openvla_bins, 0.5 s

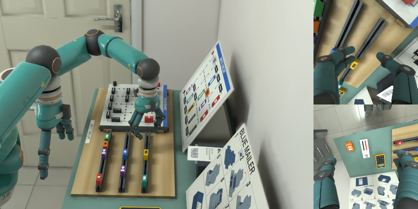R -239 113 1014, -2 85 52, 16 -51 84, 126, tips 0 -75 146, 12 74 147, -12 74 147. L -33 92 1464, -3 86 51, 87 -23 43, 46, tips 0 32 145, 12 -31 146, -12 -31 146. Base. Camera 931, 2 -85 -52

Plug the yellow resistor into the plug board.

128 128 128 128 128 128 255 128 128 128 128 128 128 128 128 128 126 149 97 127 188 161 92 128 128 128 128 128 128 128 128 128 128 128 128
